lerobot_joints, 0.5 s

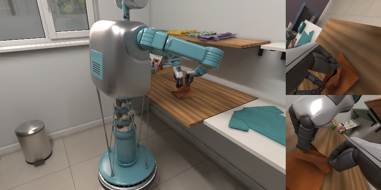R joints 73 54 -95 95 123 -31 -62, 465 -154 853, 2 25 -97, 28 93 24, 0, tips 17 42 122, 21 55 124, 5 52 123. L joints 72 -1 -89 83 71 -62 -26, 377 -137 858, 16 13 -98, 28 94 17, 0, tips 12 -49 122, 22 -47 124, 4 -49 126. Torso joints 312. Base. Camera -500 -982 1328, 51 75 -41, 82 -57 -2
{"right_j1.pos": 73.4, "right_j2.pos": 53.5, "right_j3.pos": -94.7, "right_j4.pos": 95.2, "right_j5.pos": 122.9, "right_j6.pos": -31.3, "right_j7.pos": -62.2, "right_grip.pos": 0, "right_thumb_x.pos": 16.5, "right_thumb_y.pos": 42.4, "right_thumb_z.pos": 122.3, "right_index_x.pos": 20.9, "right_index_y.pos": 54.6, "right_index_z.pos": 124.3, "right_middle_x.pos": 4.9, "right_middle_y.pos": 52.2, "right_middle_z.pos": 123.2, "left_j1.pos": 72.2, "left_j2.pos": -1.2, "left_j3.pos": -88.6, "left_j4.pos": 83.4, "left_j5.pos": 70.8, "left_j6.pos": -61.8, "left_j7.pos": -26.4, "left_grip.pos": 0, "left_thumb_x.pos": 11.8, "left_thumb_y.pos": -49.2, "left_thumb_z.pos": 122.0, "left_index_x.pos": 22.1, "left_index_y.pos": -46.6, "left_index_z.pos": 124.5, "left_middle_x.pos": 3.8, "left_middle_y.pos": -49.2, "left_middle_z.pos": 125.7, "t1.pos": 311.9, "forward.pos": 0.0, "left.pos": 0.0, "turn_left.pos": 0.0}

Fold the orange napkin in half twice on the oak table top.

{"right_j1.pos": 81.7, "right_j2.pos": 48.8, "right_j3.pos": -101.0, "right_j4.pos": 97.0, "right_j5.pos": 113.5, "right_j6.pos": -29.4, "right_j7.pos": -45.7, "right_grip.pos": 0, "right_thumb_x.pos": 20.3, "right_thumb_y.pos": 73.0, "right_thumb_z.pos": 105.3, "right_index_x.pos": 19.9, "right_index_y.pos": 33.2, "right_index_z.pos": 113.8, "right_middle_x.pos": 4.8, "right_middle_y.pos": 44.4, "right_middle_z.pos": 118.8, "left_j1.pos": 72.3, "left_j2.pos": 7.3, "left_j3.pos": -85.6, "left_j4.pos": 91.0, "left_j5.pos": 74.2, "left_j6.pos": -61.1, "left_j7.pos": -30.4, "left_grip.pos": 0, "left_thumb_x.pos": 20.6, "left_thumb_y.pos": -79.1, "left_thumb_z.pos": 103.4, "left_index_x.pos": 17.8, "left_index_y.pos": -24.0, "left_index_z.pos": 111.6, "left_middle_x.pos": 5.2, "left_middle_y.pos": -33.8, "left_middle_z.pos": 117.2, "t1.pos": 311.9, "forward.pos": 0.0, "left.pos": 0.0, "turn_left.pos": 0.0}
